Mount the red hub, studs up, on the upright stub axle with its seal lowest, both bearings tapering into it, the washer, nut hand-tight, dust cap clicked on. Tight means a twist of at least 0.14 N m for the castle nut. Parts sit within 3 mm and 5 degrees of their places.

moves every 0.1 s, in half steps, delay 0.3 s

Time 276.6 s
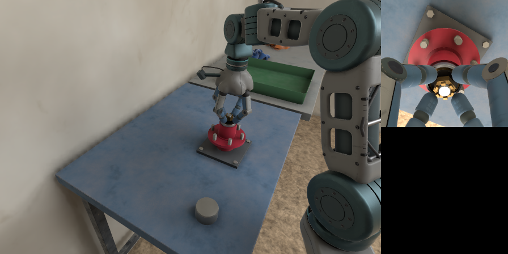C537 R535597398500600500567500575032t500474657i526500657m500526657r474500657e563519333

R502502499500382500500
R498500500500380500500
R498500500500380500500
R500500500500380500500
R500500500500380500500
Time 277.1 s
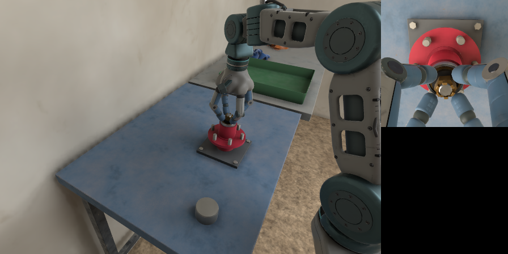C537 R535597398500600500464500593032t500474657i526500657m500526657r474500657e566520333

R500500500500380498500
R500500500500380498500e507510504
R500500500500380500500
R500500498500380500500
R498500500500380500500
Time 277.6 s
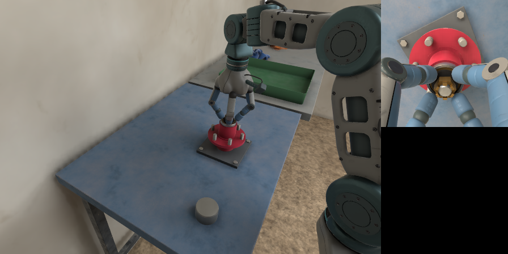C537 R535597398500600500400500509032t500474657i526500657m500526657r474500657e567521334

R500500500500380500500
R502500500500380500500
R500498500502382500500
R498498500502382500500
R500500500500386500500e506508501
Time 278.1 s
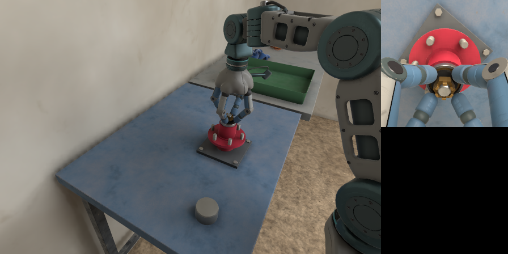C537 R535597398500600500448500415032t500474657i526500657m500526657r474500657e569523335

R500500500500424500500
R500500500500470500500
hold
hold
hold
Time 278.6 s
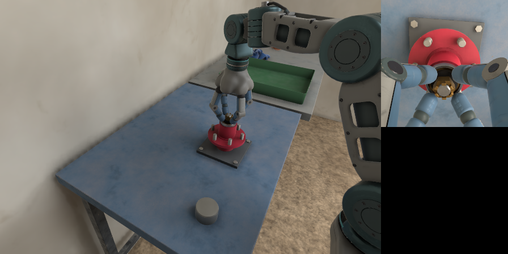C537 R535597398500600500533500406032t500474657i526500657m500526657r474500657e570524335

hold
Rt500504500i496500500m500496500r504500500
hold
Rt500504500i496500500r504500500
Rt500504500i496500500m500496500r504500500
Rt500504500i496500500r504500500
Rt500499500i496500500m500496500r500500501
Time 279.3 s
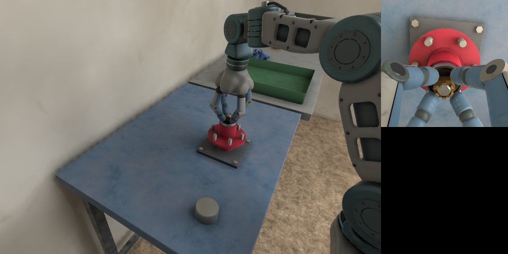C537 R535597398500600500533500406025t500478657i522500657m500523657r478500657e570524335

Rt500502499i497500499m500498499r503500499
Rt500506497i492500496m500492496r509500495
Rt500508497i490500495m500491495r512500494
Rr511500495
R500500500500522500500
R500500500500568500500
R500500500500604500500i490500495m500491496
R500500500500618500500t500507496i489500494m500489495r512500494
R500500500500620500500t500508496i487500493m500487494r514500493e498500500
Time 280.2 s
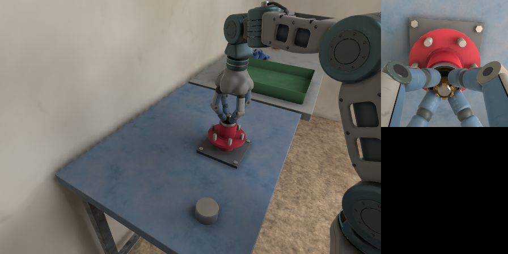C537 R535597398500600500528500404021t500480657i520500657m500520657r480500657e570524335

R500500500500620500500t500509496
R500498500500620500500
R500500500500620500500
R500500500500620500500
R500498500498620500500
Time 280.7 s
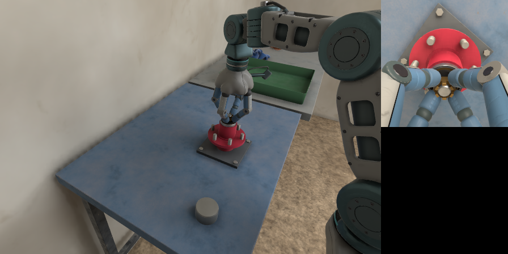C537 R535597398500600500431500427020t500480656i519500657m500520657r480500657e569523334

R500498500498620500500
R500500500500620500500e500498500
R502500500500620500500
R502498500500620500500
R500500500500620500500
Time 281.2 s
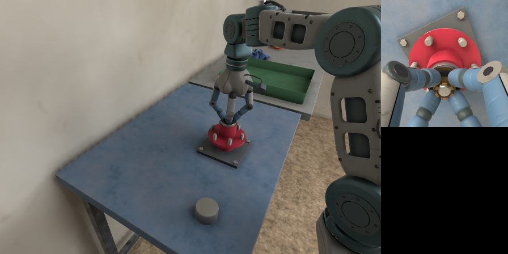C537 R535597398500600499404501529020t500480657i519500657m500520656r480500657e567521334

R502500500500620500500
R502498500500620502500
R502500500500620500500
R500500500500620500500e497498495
R500500500500620500500
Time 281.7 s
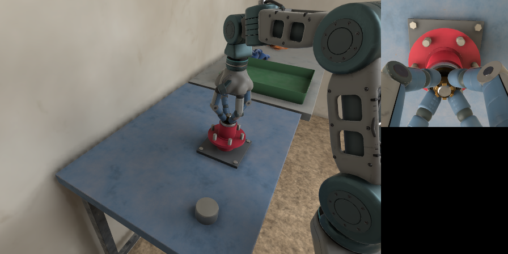C537 R535597398500600500483500599020t500480657i520500657m500520657r480500657e565520334

R502498500500620500500
R500500500500620500500
R500500498502620500500
R502498499500620500500
R500498500500620500500e493498496
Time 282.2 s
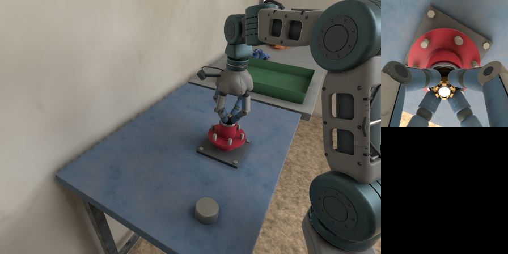C537 R535597398500600499581501559020t500480657i519500657m500520656r480500657e563519333

R500500500500620500500
R500498498500598500500
R500498500500552500500
hold
hold
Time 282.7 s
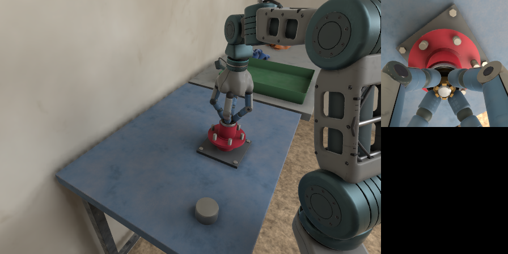C537 R535597398499600500589501454020t500480657i519500657m500520656r480500657e560518331

Rt500507497i489500495m500489495r511500495
Rt500503499i496500498m500496498r504500498
Rt500499500i501500500m500501500r499500500
Rt500497500i503500500m500503500r497500500
Rt500496500i504500500m500504500r496500500
hold
Rt500498500
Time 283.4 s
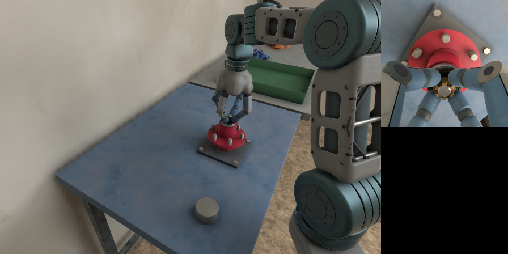C537 R535597398500600500576501436022t500479657i520500657m500521657r479500657e560518331

Rt500498500i502500500m500502500r498500500
R500502500500496500500
R500500500500458500500i502500500
R500500500500412500500
R502500499500390500500
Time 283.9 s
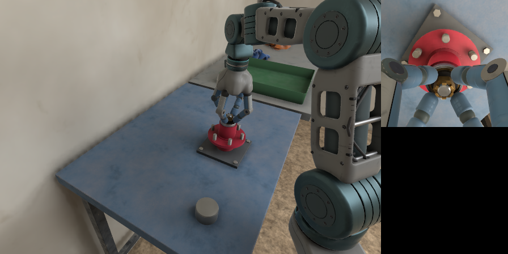C537 R535597398500600500577501436031t500475657i525500657m500525657r475500657e560518331

R500500498500384500500
R500498500500384500500e515504506
R500498500500384500500
R500500500500384500500
R498500500500384500500
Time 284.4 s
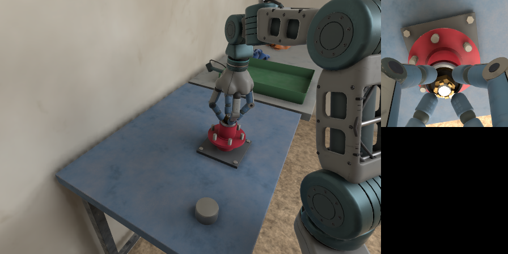C537 R535597398499600500599501515032t500474657i526500657m500526657r474500657e561518332

R500500500500384500500
R502500500500384500500
R500500500500384500500e513508505
R498500500500384500500
R500500500500384500500
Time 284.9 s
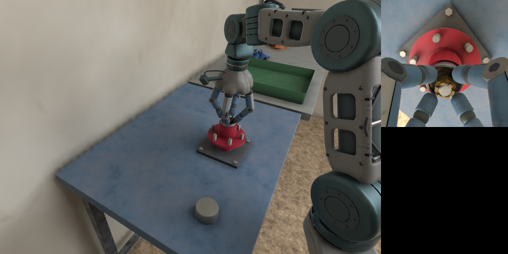C537 R535597398500600500534500594032t500474657i526500657m500526657r474500657e564519333

R500500500500386500500
R500500500500384500500
R502500500500384500500
R500500500500384500500
R498498500500384500500
